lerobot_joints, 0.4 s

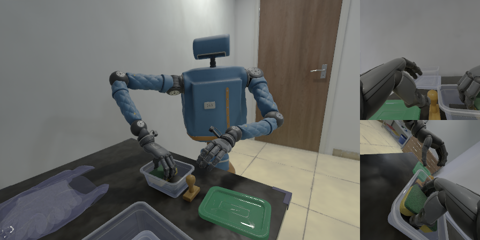R joints -52 118 18 108 1 4 77, 488 -340 47, 20 2 -98, 64 76 14, 58, tips 17 9 124, 27 85 125, 6 83 125, -16 80 121. L joints 52 4 -71 81 -22 -27 100, 568 -194 121, 33 -74 -59, -77 14 -62, 63, tips 17 -7 124, 27 -86 125, 6 -86 125, -16 -86 121. Torso joints 374. Camera 1093 -287 442, -96 5 -28, 8 99 -9
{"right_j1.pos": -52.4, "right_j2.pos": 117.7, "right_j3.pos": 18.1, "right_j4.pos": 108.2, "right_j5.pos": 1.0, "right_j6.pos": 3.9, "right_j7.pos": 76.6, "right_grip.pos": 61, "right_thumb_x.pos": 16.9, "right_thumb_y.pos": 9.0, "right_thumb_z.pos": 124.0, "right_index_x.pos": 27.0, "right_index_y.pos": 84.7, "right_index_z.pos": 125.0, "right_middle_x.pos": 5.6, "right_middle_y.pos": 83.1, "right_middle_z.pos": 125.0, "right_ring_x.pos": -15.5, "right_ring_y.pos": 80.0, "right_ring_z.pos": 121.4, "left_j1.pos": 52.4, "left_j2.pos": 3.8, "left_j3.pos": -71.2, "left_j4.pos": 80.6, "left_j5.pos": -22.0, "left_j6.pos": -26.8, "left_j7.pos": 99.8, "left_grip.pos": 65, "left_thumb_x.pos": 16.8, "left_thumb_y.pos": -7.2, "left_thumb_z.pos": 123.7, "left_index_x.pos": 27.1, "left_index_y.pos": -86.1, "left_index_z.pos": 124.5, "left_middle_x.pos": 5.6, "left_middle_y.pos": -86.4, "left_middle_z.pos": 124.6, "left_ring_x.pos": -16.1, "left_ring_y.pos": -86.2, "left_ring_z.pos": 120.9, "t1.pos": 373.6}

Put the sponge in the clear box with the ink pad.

{"right_j1.pos": -50.8, "right_j2.pos": 116.0, "right_j3.pos": 16.1, "right_j4.pos": 105.4, "right_j5.pos": 0.3, "right_j6.pos": 7.9, "right_j7.pos": 75.7, "right_grip.pos": 45, "right_thumb_x.pos": 17.2, "right_thumb_y.pos": 15.3, "right_thumb_z.pos": 123.9, "right_index_x.pos": 26.9, "right_index_y.pos": 82.2, "right_index_z.pos": 125.0, "right_middle_x.pos": 5.6, "right_middle_y.pos": 81.8, "right_middle_z.pos": 124.9, "right_ring_x.pos": -15.0, "right_ring_y.pos": 77.6, "right_ring_z.pos": 121.0, "left_j1.pos": 52.4, "left_j2.pos": 3.8, "left_j3.pos": -71.2, "left_j4.pos": 80.6, "left_j5.pos": -22.0, "left_j6.pos": -26.8, "left_j7.pos": 99.8, "left_grip.pos": 65, "left_thumb_x.pos": 16.1, "left_thumb_y.pos": -6.5, "left_thumb_z.pos": 123.7, "left_index_x.pos": 27.0, "left_index_y.pos": -86.6, "left_index_z.pos": 124.5, "left_middle_x.pos": 5.6, "left_middle_y.pos": -86.6, "left_middle_z.pos": 124.7, "left_ring_x.pos": -16.2, "left_ring_y.pos": -86.2, "left_ring_z.pos": 120.9, "t1.pos": 373.5}
